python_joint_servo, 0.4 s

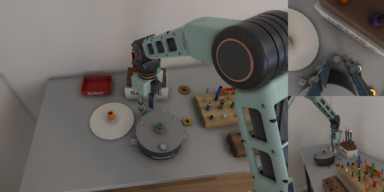R joints 16 31 -1 96 1 53 -16, 522 -145 46, 0 0 -100, -2 -100 0, 36. Torso joints 243. Base. Camera 183 225 695, 45 -47 -76, -73 -68 -2
arm.servo_j([0.278, 0.535, -0.012, 1.683, 0.013, 0.922, -0.277])
arm.gripper.move(0.036)
torso.move(0.243)
base.move(0.000, 0.000, 0.000)

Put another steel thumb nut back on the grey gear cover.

arm.servo_j([0.280, 0.565, -0.012, 1.703, 0.014, 0.870, -0.280])
